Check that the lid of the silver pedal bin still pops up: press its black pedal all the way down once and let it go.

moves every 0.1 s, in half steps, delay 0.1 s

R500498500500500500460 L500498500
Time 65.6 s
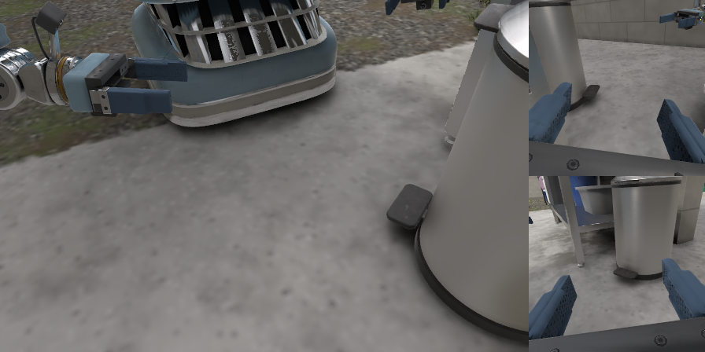C543 R472563363600507496497487401094e388487388 L578570449454507412415526547094e612488516

R515502502501502503460
R538510502503504507460
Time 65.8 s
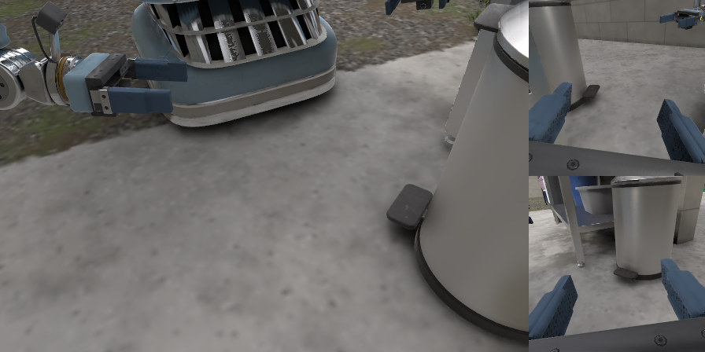C543 R472563363600507496497487401085e388487388 L578570449454507412415525547094e612488516

R567520505505508512460
R589530504507512516460
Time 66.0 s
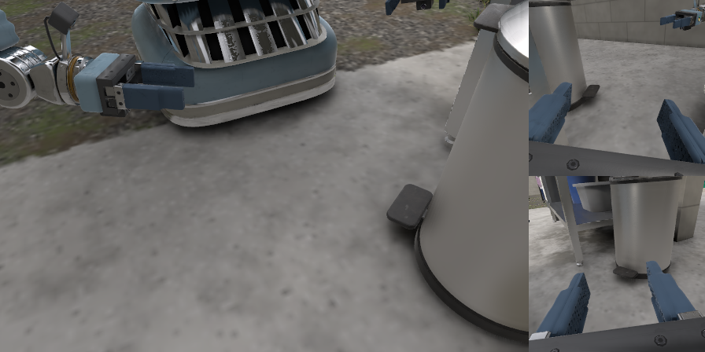C543 R476565363599510495496489401056e389487387 L578570449454507412415525547094e612488516

R603536507508514518460
R606538505509514520466
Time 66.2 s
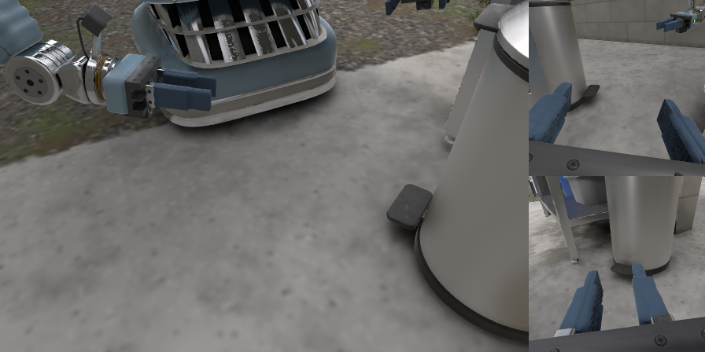C543 R485568363598515491492491401027e392488385 L578570449454507412415525547094e612488516

R606540505508514521500
R606540502508514521500
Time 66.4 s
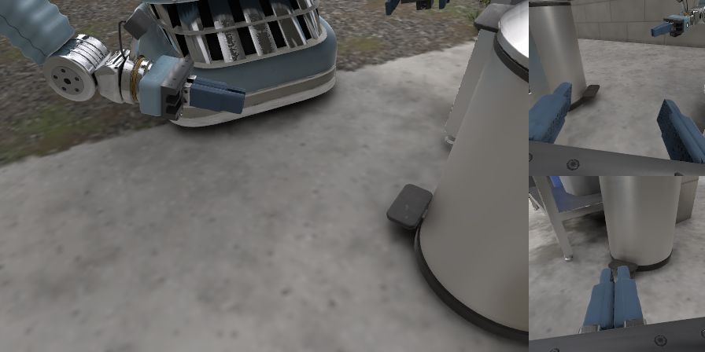C543 R495572364597522487488493401000e395491383 L578570449454507412415525547094e612488516

R603544503508514521500
R603546503509514520500
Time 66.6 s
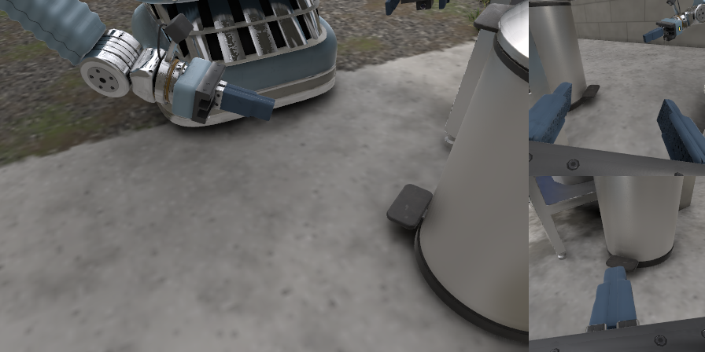C543 R506576364594529484484495401000e400495381 L578570449454507412415525547094e612488516

R599550501509514520500
R599552498509514520500
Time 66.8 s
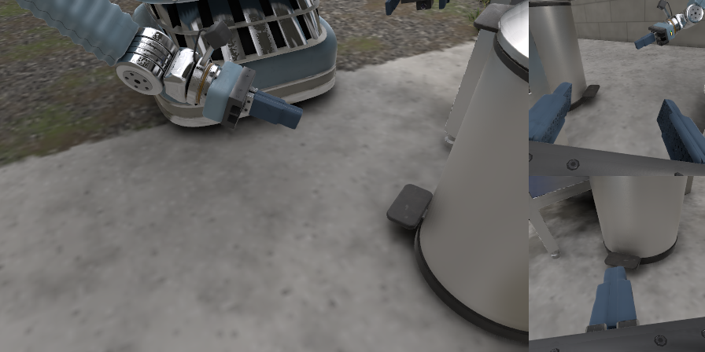C543 R515581364592535481481497402000e406500378 L578570449454507412415525547094e612488516

R595558493508514521500
R592564490508516521500
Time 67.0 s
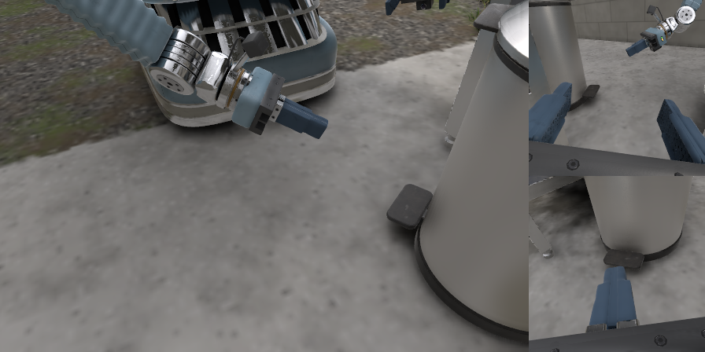C543 R525587364588541478477499403000e417502375 L578570449454507412415525547094e612488516

R577560488508514518500
R557552487505512515500
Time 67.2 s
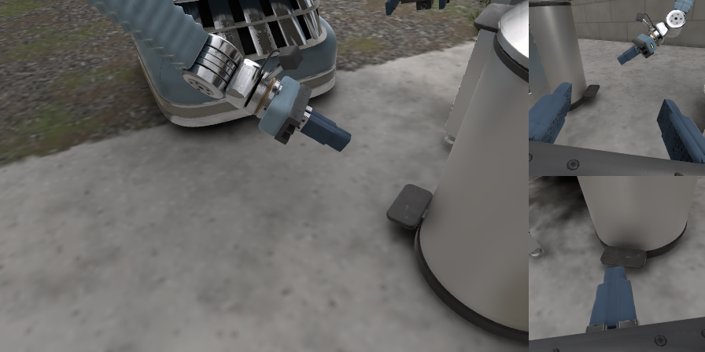C543 R534593363584548476472500404000e430503373 L578570449454507412415525547094e612488516

R530534488
R515516495500504504500
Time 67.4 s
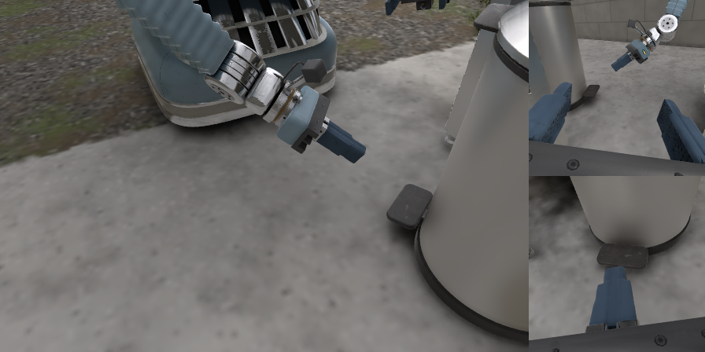C543 R538598362581552474469500405000e440504373 L578570449454507412415525547094e612488516

hold
hold
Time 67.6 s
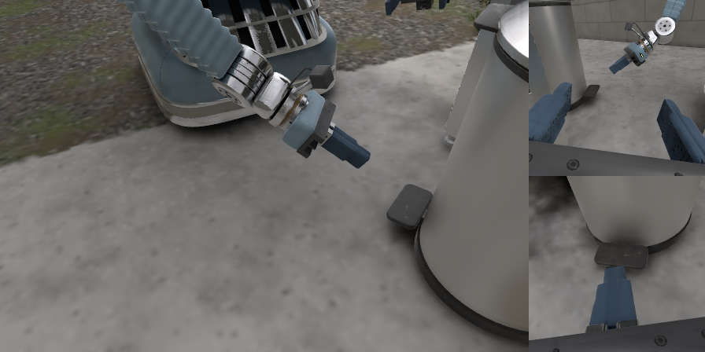C543 R540599362581553473468500405000e443505374 L578570449454507412415525547094e612488516

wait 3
R498494499
R498492499
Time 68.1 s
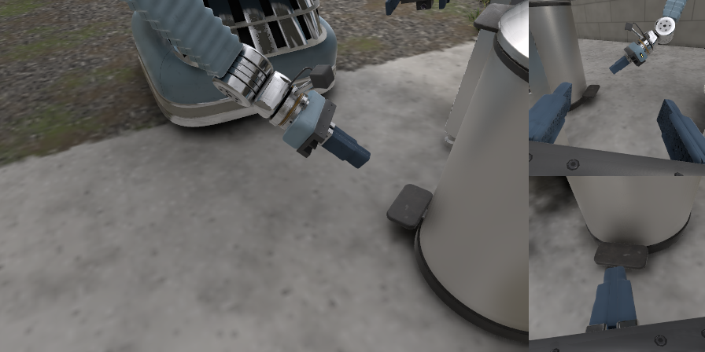C543 R539599362580553473468500405000e444505374 L578570449454507412415525547094e612488516

hold
hold
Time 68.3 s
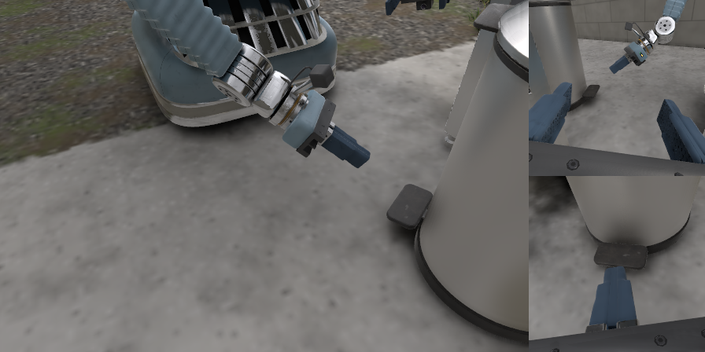C543 R539599362580553473468500405000e443504374 L578570449454507412415525547094e612488516

hold
R529504490
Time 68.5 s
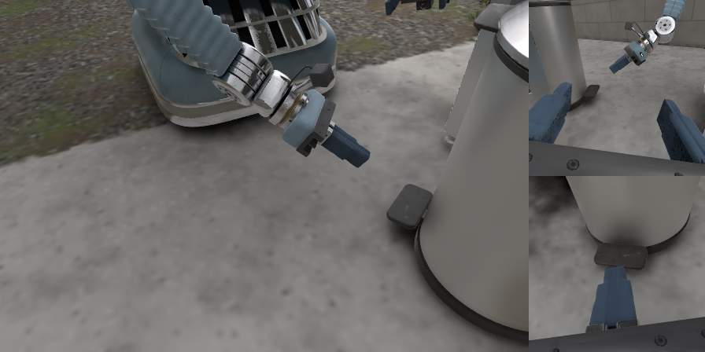C543 R539599362580553473468500405000e443504374 L578570449454507412415525547094e612488516

R562514478
R590528470
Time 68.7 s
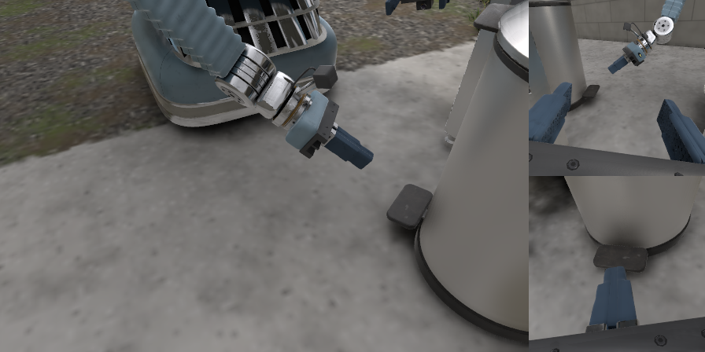C543 R543600360581553473468500405000e444505374 L578570449454507412415525547094e612488516

R592536466
R577546472500500500500e555574525
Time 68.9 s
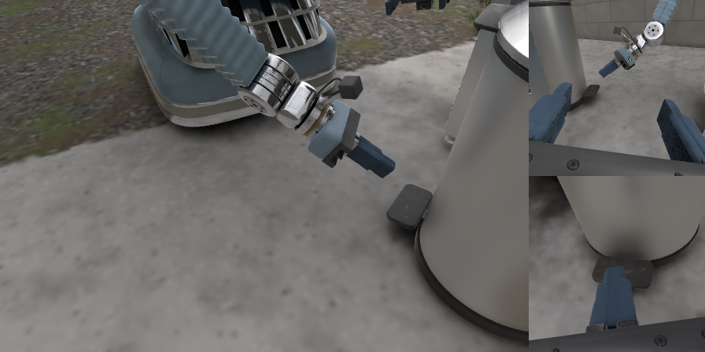C543 R551603357581553473468500405000e451509375 L578570449454507412415525547094e612488516

R552550480e531574526
R527548490
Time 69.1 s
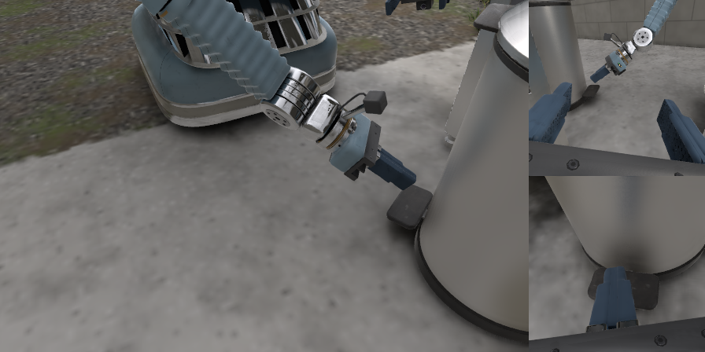C543 R558608355581553473469500405000e457515377 L578570449454507412415525547094e612488516

R509540496
R501534498
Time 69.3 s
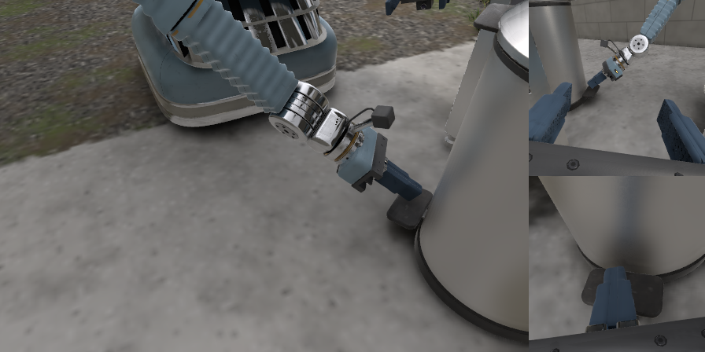C543 R561612354581553473469500405000e459522380 L578570449454507412415525547094e612488516

R498534499
R496540502
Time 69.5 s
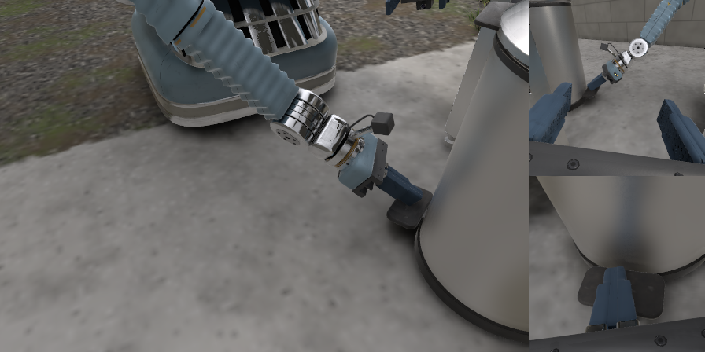C543 R561614353581552473468499405000e459526381 L578570449454507412415526547094e612488516

R496548507
R496548507
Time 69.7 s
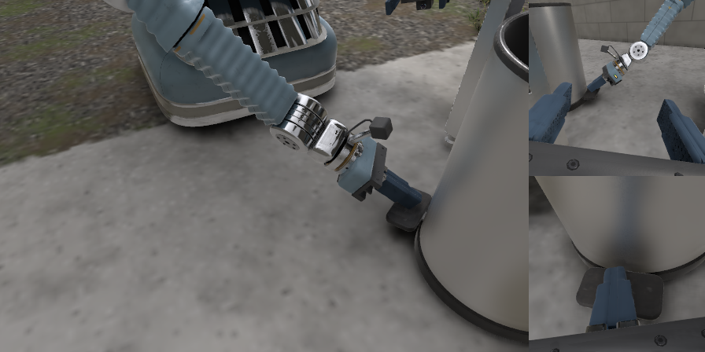C543 R561616353581551472468499405000e458529382 L578570449454507412415525547094e612488516

R496544507
hold
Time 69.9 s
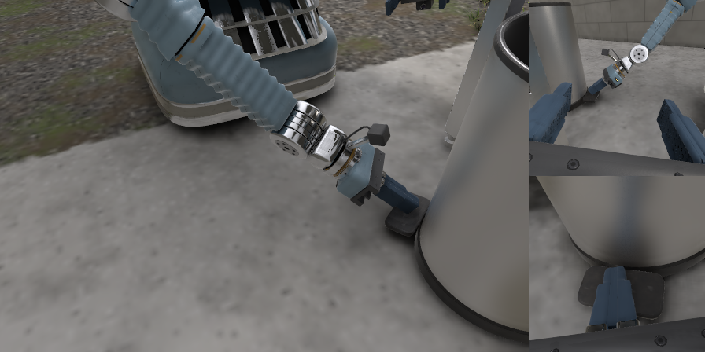C543 R561619353581551472468499405000e458532383 L578571449454507412415525547094e612488516

hold
R498514503
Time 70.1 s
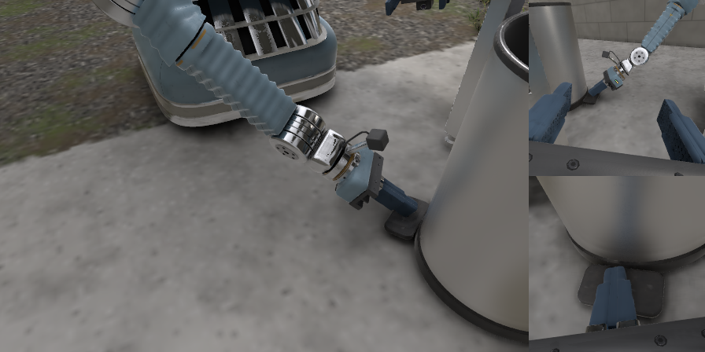C543 R561621353581551472468499405000e458534384 L578571449454507412415525547094e612488516

hold
hold
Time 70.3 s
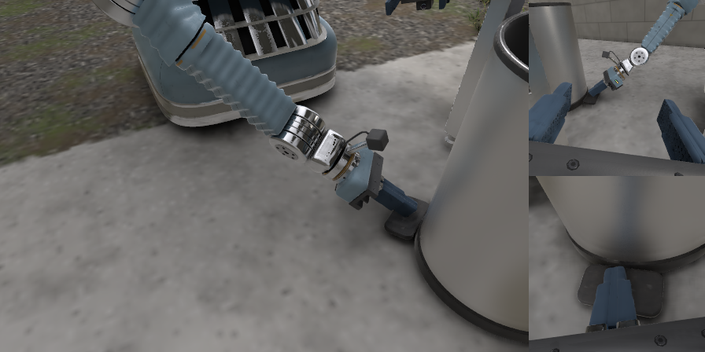C543 R561621353581551472468499405000e458534384 L578570449454507412415525547094e612488516

hold
R492482509502500504540
R485448514502500504540
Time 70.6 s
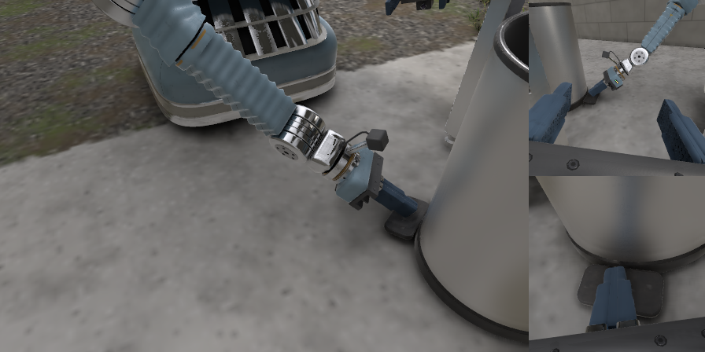C543 R561621353581551472468499405000e458534384 L578570449454507412415525547094e612488516

R478414513501500503540e489398461
R470406515501500503540
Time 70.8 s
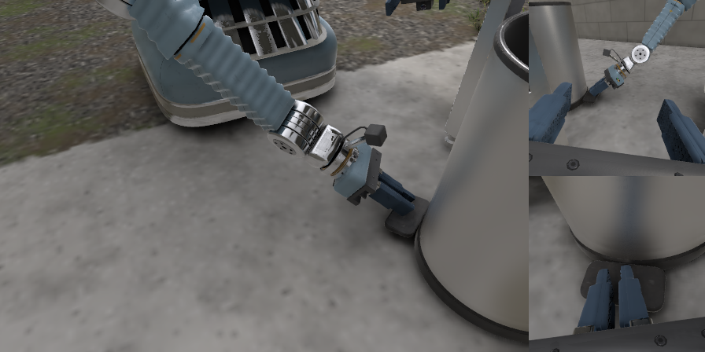C543 R559617355581552473468500405019e458528381 L578571449454507412415525547094e612488516

R464406518502500501540
R458408519500500500540
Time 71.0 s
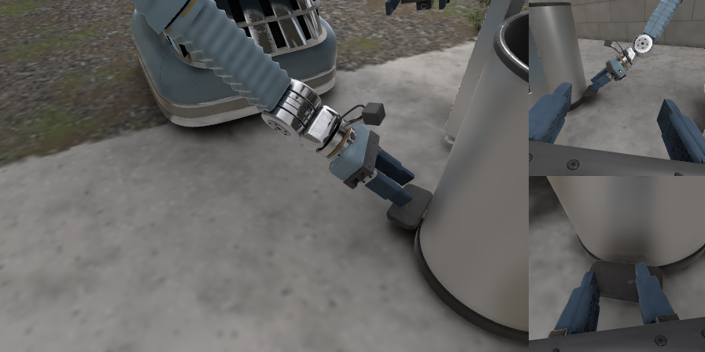C543 R557609356580553473468500405048e456518378 L578570449454507412415525547094e612488516

R454408522500500500532
R450412521
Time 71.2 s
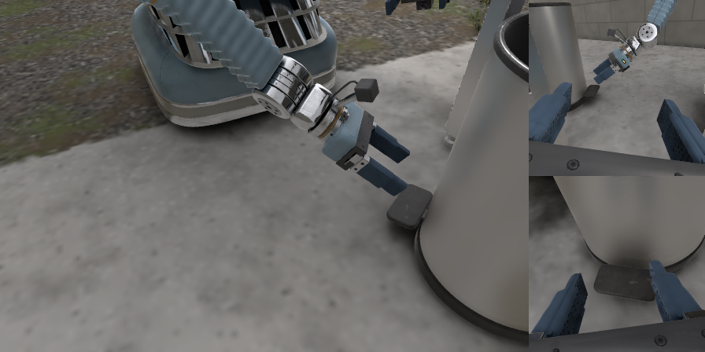C543 R553601358580553473468500405076e454509376 L578570449454507412415525547094e612488516

R447414522e453412493
R442418524e448420497
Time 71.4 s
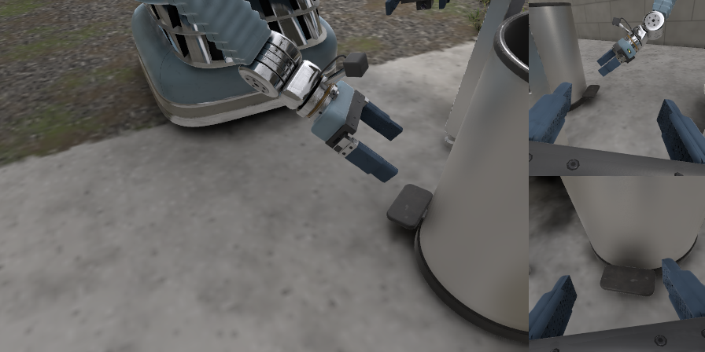C543 R549592360580553473468500405094e451499375 L578570449454507412415525547094e612488516

R441418525e443422501
R441424525e448424506
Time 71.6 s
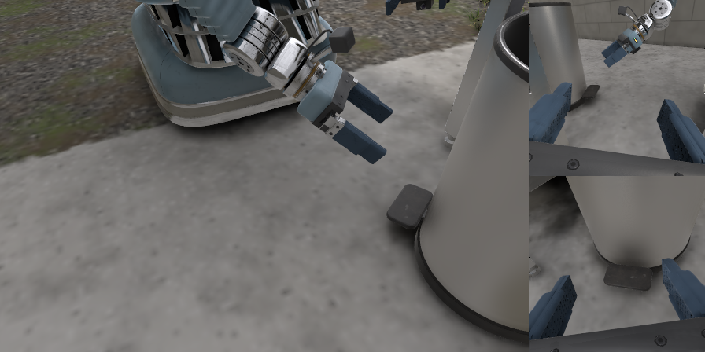C543 R543585362580553473468500405094e446491374 L578570449454507412415525547094e612488516

R451442520
R466458515
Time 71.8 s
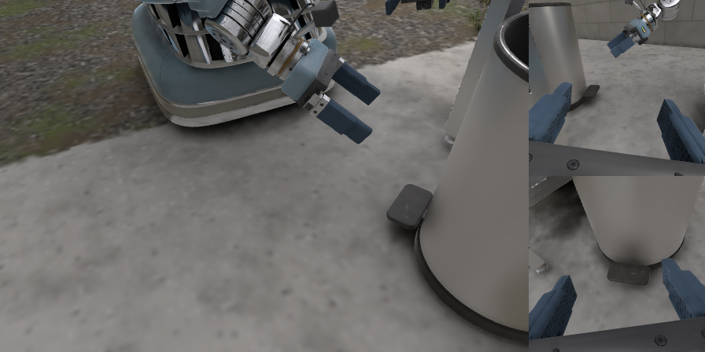C543 R538578364580553473468500405094e441484375 L578570449454507412415525547094e612488516

R483478506
hold
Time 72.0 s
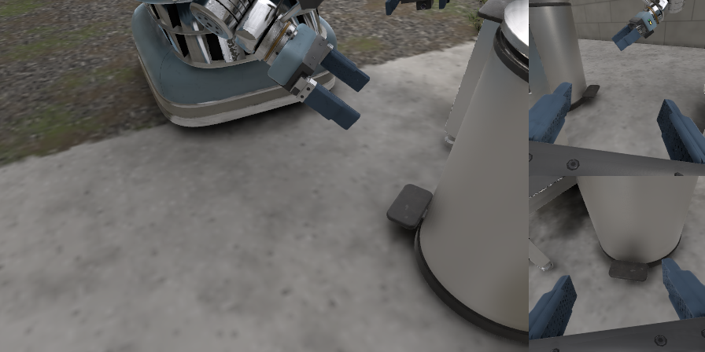C543 R534574366580553473468500405094e438479375 L578570449454507412415525547094e612488516

hold
hold
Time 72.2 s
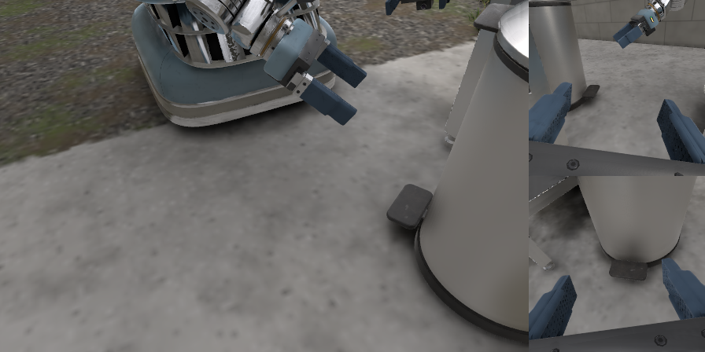C543 R533573366580553473468500405094e438478376 L578570449454507412415525547094e612488516

hold
hold
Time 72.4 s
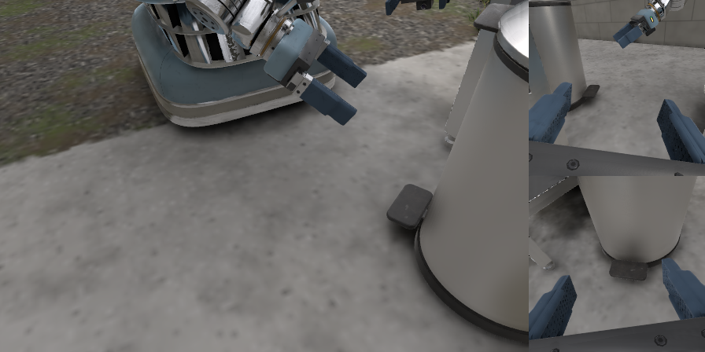C543 R533573366580553473468500405094e438478376 L578570449454507412415525547094e612488516

hold
hold
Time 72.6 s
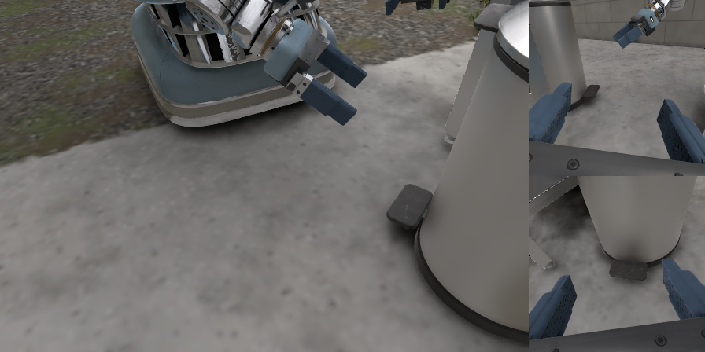C543 R533573366580553473468500405094e437478376 L578570449454507412415525547094e612488516

hold
hold
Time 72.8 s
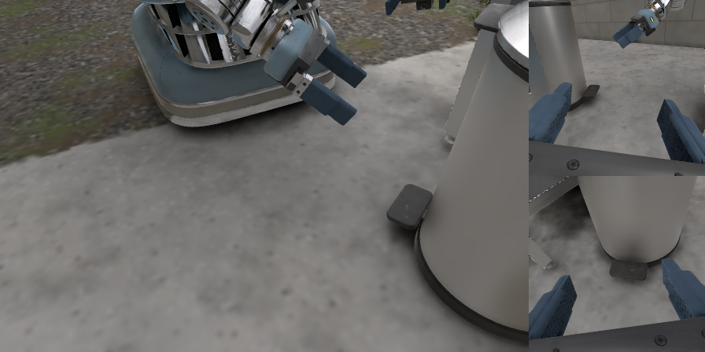C543 R533573366580553473468500405094e437478376 L578570449454507412415525547094e612488516

done
